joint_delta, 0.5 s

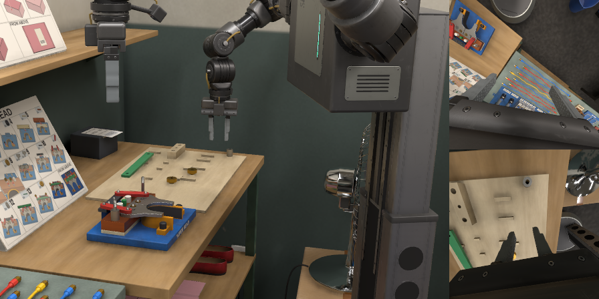R joints 88 96 -124 116 -57 -14 29, 237 -567 100, 0 0 -100, -97 24 0, 36. L joints 128 25 -128 88 -72 35 147, 571 272 421, 0 0 -100, 0 100 0, 110. Torso joints 866. Base. Camera 580 1498 665, -17 -95 -28, -99 16 3

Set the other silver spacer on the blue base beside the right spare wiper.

R457539436341629583316500 L500499499498500501498500 B500500500
